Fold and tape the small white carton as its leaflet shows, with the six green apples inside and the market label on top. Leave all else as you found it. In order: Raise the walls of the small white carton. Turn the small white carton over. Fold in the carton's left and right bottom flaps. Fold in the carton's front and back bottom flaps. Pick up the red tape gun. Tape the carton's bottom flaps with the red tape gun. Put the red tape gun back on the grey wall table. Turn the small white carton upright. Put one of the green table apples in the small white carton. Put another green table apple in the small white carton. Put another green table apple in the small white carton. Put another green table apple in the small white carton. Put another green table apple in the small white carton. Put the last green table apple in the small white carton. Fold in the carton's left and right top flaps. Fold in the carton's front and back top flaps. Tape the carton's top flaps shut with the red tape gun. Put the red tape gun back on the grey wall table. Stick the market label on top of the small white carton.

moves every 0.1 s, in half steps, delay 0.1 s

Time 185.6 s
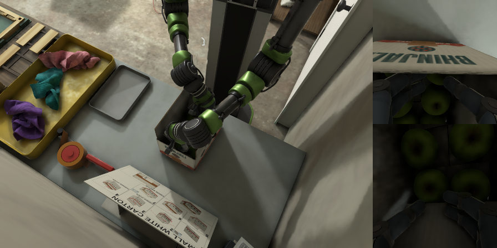C564 R517742380514598489416518551024t500478646i512520646m488520647e485690482 L487742350494600506415492552023t500521645i512481646m488480646e566685398

L496504492i500495502
hold
Li500495503
Li500494503
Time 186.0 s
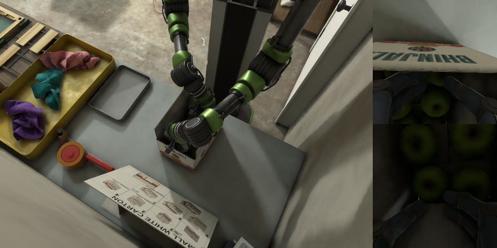C564 R517742381514598490416518552025t500478646i512520646m488521647e485690481 L486742350493600505415492552023t500521645i512481646m488480646e566685399

hold
hold
Rm500502501 Li500493503
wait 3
Li500492503
Rm500502500
hold
hold
Li500491503
Rm500501501
hold
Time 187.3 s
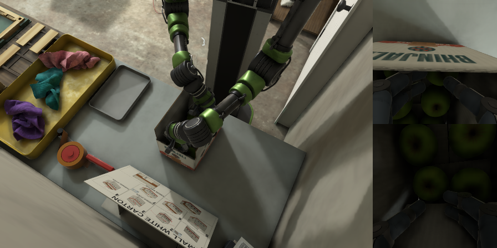C564 R517742381514598490416518552024t500478646i512520646m488520647e485690481 L486742350493600505415492552023t500521645i512481646m488480646e566685398

hold
R496492492494500504500 L502498505507500498500i500491504
R491484484487500508500 L508488513513500494500i500490504
R488470481481500512500 L513472517518500492500
R491456484478500513500m500501500 L512456519517500489500i500497500
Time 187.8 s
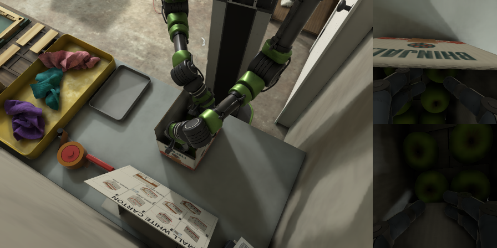C564 R515740379512598485416518551024t500478646i512520646m488520647e485690482 L487741351495599509415491551026t500521645i512474649m488480646e566685398

R496440494481500510500 L508440513514500490500
R502432501487500508500 L502430507511502493500i500501499
R505432508 L499428497i500503498
R507438511498500499500m500500499 L497434490502500501500i500505498
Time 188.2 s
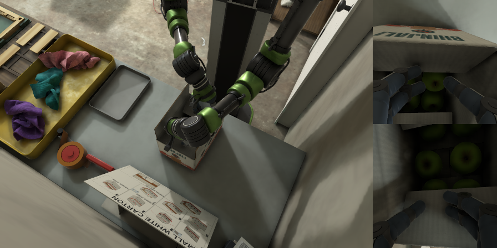C564 R514732377506597476414517549025t500478646i512520646m488521647e484689484 L488733353500599517414492551027t500521645i512473649m488480646e564684396

R503440514500500487500m500499499 L500442489490500509500i500505498
R498440516503498474500m500499500 L502446488478500520500i500504499
R496430522504496459500 L507442488468500529500
R493422525502496452500 L509436488462500535500i500502500
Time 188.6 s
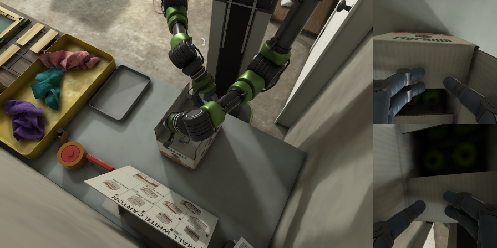C564 R515719380515596476416525548024t500478646i512520646m488521647e484689486 L488721350493599510415489552024t500521645i512478647m488480646e565684396

R482426521501498456500 L510436489459502536500
R464436512500498466500 L516440491461502533500
R434442502496500475500 L540446502467502520500
R408444495491500484500 L565450513475500506500
